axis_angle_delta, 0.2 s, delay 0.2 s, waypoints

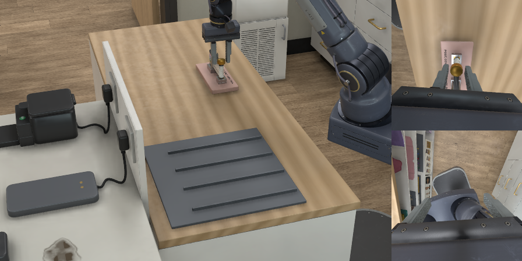R 251 -170 281, 0 0 -100, -31 -95 0, 110. L 537 224 99, 0 0 -100, 59 80 0, 33. Base. Camera -666 1672 1000, 57 -63 -53, -75 -66 -2

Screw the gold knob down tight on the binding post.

right position: 0.0 0.0 0.0; rotation: -0.09 -0.07 0.99 0.5
left position: 0.0 0.0 0.0; rotation: 0.30 -0.08 -0.95 0.2; gripper: 1.5
base: 0.0 0.0 -0.1
